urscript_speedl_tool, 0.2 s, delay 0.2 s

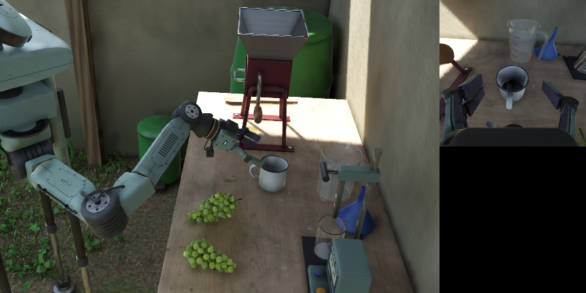R 141 806 1199, 86 50 5, 6 0 -100, 108. Camera 927, 2 55 84, 100 -3 0

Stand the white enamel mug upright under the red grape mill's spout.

speedl(in_tool([-0.077, -0.003, 0.166, 0.02, 0.01, 0.04]), a=5)
rq_move(26)
